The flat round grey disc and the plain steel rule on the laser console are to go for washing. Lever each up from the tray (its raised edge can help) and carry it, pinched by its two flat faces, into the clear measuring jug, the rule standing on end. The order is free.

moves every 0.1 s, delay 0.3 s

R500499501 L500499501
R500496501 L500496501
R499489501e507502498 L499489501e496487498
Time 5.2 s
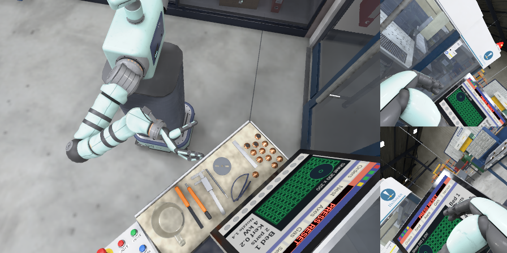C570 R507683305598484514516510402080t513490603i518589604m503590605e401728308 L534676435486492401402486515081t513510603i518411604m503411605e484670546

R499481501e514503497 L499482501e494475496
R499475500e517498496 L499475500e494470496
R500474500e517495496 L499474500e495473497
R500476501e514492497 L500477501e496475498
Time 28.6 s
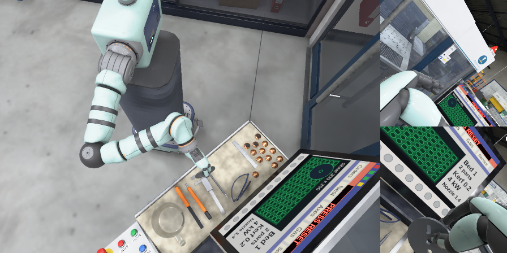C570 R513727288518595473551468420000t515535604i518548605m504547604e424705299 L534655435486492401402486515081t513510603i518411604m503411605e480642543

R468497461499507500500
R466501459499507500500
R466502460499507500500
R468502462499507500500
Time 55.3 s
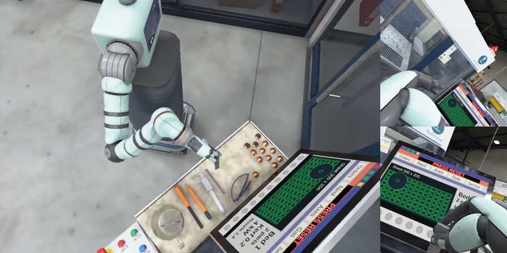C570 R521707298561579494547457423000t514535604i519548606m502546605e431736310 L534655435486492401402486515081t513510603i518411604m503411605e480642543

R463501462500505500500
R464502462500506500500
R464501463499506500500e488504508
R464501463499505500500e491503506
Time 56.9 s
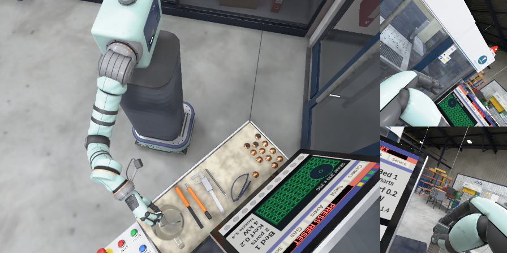C570 R478706253561577479530454417000t514535604i519548606m502546605e412739317 L534655435486492401402486515081t513510603i518411604m503411605e480642543

R501497502
hold
hold
hold
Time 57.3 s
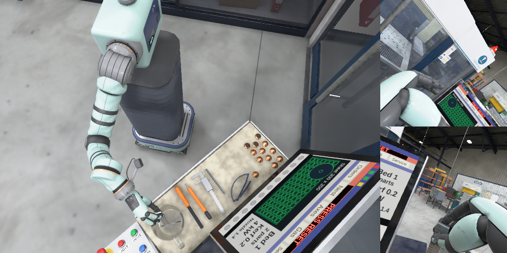C570 R478706253561577479530454417000t514535604i519548606m502546605e412739317 L534655435486493401402486515081t513510603i518411604m503411605e480642543

R501504500502500501500
R501511499505500502500
R502521498508499502500
R503530497510499502500
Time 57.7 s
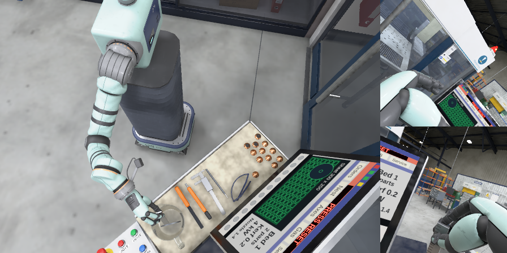C570 R478706253560577479530454416000t514535604i519548606m502546605e412739317 L534655435486493401402486515081t513510603i518411604m503411605e480642543

R502535497510500502500e503510507
R501537498507500502500e505514511
R501537500504500501500e505517515
R501536501e505518517
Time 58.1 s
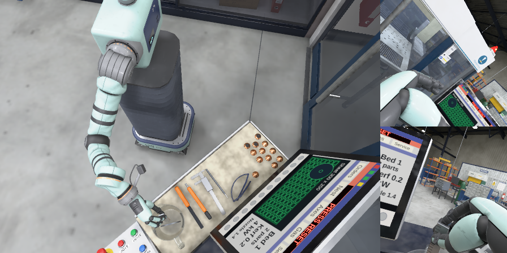C570 R479718252558581490532466412000t514535604i519548606m502546605e412740318 L534655435486493401402486515081t513510603i518411604m503411605e480642543

R500532502e505517516
R500528501
R500521501
R500514501
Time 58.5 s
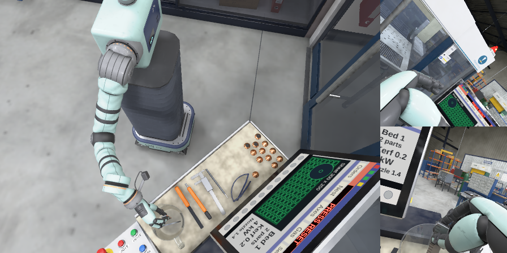C570 R479735251557582494532471410000t514535604i519548606m502546605e414747324 L534655435486493401402486515081t513510603i518411604m503411605e480642543

R500509501
R500504501
R500501501
hold
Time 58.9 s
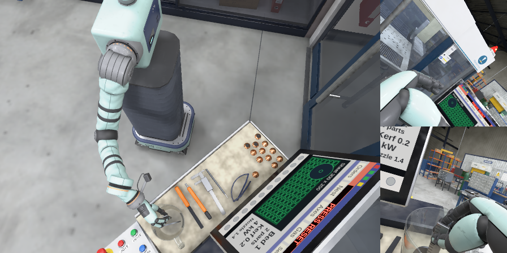C570 R479744251557582494532471410000t514535604i519548606m502546605e415752330 L534655435486493401402486515081t513510603i518411604m503411605e480642543

hold
hold
Rt499497501i500503500m500503500
Rt498496501i499503500
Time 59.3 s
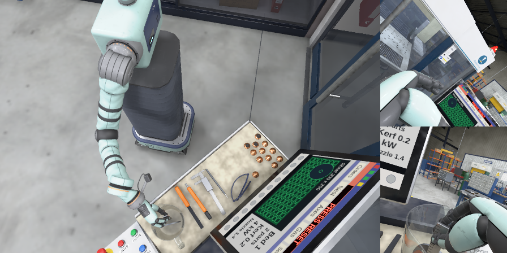C570 R479745251557582494532471410000t514535604i519548606m502546605e415752330 L534655435486492401402486515081t513510603i518411604m503411605e480642543

Rt497495501i499503500m501503500
Rt498498500i499503500m500503500
Rt500501500i500503500m501503500
Ri500503500m500503500
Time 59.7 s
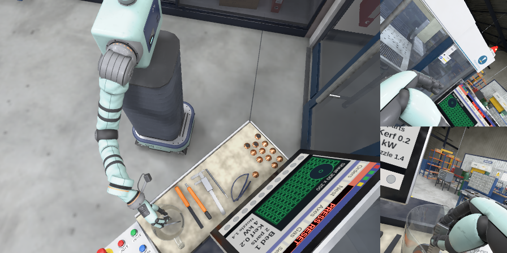C570 R479745251557582494532471410005t513532605i518550606m502549605e415752330 L534655435486492401402486515081t513510603i518411604m503411605e480642543

Ri500503500m501503500
Ri500503500m500503500
Ri500503500m500503500
Ri500503500m500504500
Ri500503500m500504500
Ri500503500m500504500
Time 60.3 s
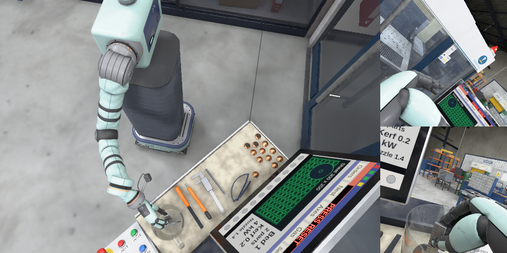C570 R479745251557582494532471410009t512532605i518555606m504554604e415752330 L534655435486492401402486515081t513510603i518411604m503411605e480642543

Ri500503500m500504501
R501493500i500503500m500505501
R501487500i500503500m500505500
R499478500i500503500m500504500
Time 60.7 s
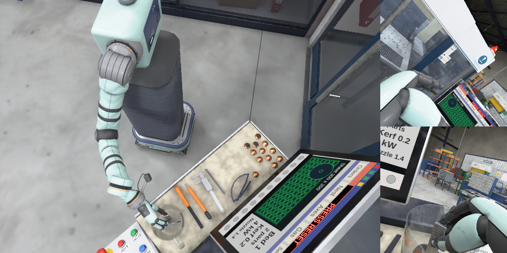C570 R479745251557582494532471410013t512532605i518559606m503558605e415752330 L534655435486492401402486515081t513510603i518411604m503411605e480642543

R497469500i500503500m500504500
R491465503i500503500m500504500e491485487
R483463507i500503500e485484491
R476464510i500503500e479483494
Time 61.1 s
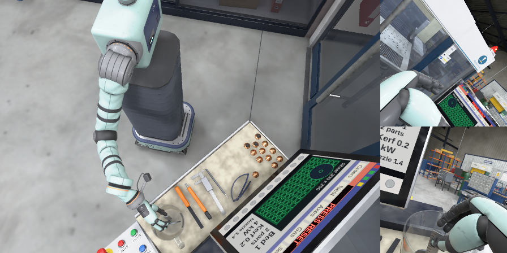C570 R479740251557582494532471410018t512532605i518563606m503564605e414750328 L534655435486492401402486515081t513510603i518411604m503411605e480642543

R473467512e476483497
R479474510e481487499
R487483507
R494491503
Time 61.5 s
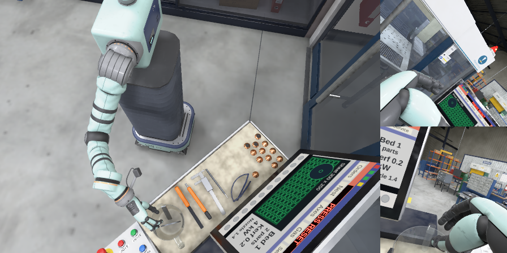C570 R472725253557582494532471410022t512532605i518566606m503568605e408743323 L534655435486493401402486515081t513510603i518411604m503411605e480642543

hold
hold
hold
hold
